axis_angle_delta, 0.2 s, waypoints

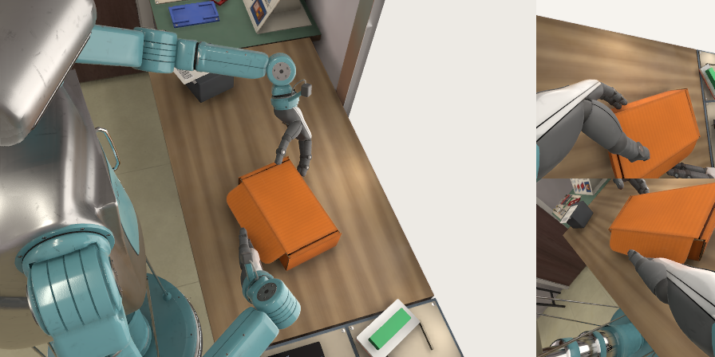R 274 -104 873, -69 60 -41, 71 46 -53, 29, tips 55 104 74, 26 141 100, 4 154 102. L 518 42 891, -54 -74 -40, -64 6 76, 85, tips 15 3 124, 21 -96 125, 5 -98 125. Base. Camera 148 -522 1883, 26 47 -84, 92 -39 6

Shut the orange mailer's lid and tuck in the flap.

right position: 0.4 -0.6 0.0; rotation: -0.05 -0.22 0.97 1.3; gripper: 3.0; thumb: 0.0 0.0 0.0; index: 0.1 0.2 -0.3; middle: 0.1 0.2 -0.3
left position: -0.1 -0.2 0.0; rotation: -0.43 0.06 0.90 1.3; gripper: 8.3; thumb: 0.0 0.0 0.0; index: -0.1 -0.1 0.1; middle: 0.0 0.4 0.0
